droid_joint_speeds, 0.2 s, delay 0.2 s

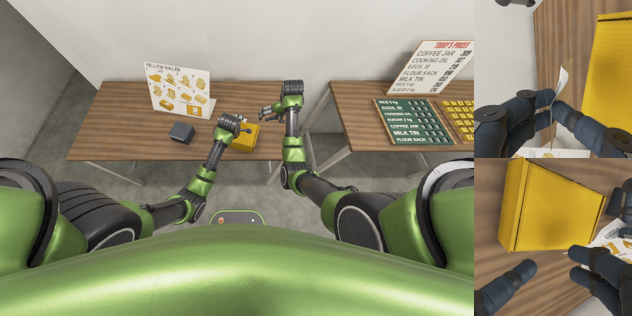R joints 0 24 89 -4 -104 -92, 635 -147 221, 12 59 -80, -10 81 58, 30, tips 0 -24 145, 12 23 146, -12 23 146. L joints -26 9 102 -4 -92 9, 621 -13 221, 83 -24 -50, -48 14 -87, 0, tips 0 6 144, 12 -6 146, -12 -5 146. Torso joints 708. Base. Head 0 66. Camera 95 -1 910, 40 0 -91, 0 -100 0

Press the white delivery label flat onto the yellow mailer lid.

[0.01, 0.01, -0.02, 0.00, 0.01, 0.00, 0.77, 0.000, 0.000, 0.000, 0.000, 0.000, 0.000, 0.000, 0.000, 0.000, 0.00, 0.01, -0.02, 0.00, 0.00, 0.00, 1.00, 0.000, 0.000, 0.000, 0.000, 0.000, 0.000, 0.000, 0.000, 0.000, 0.000, 0.000, 0.000, 0.00, 0.00, 0.00]
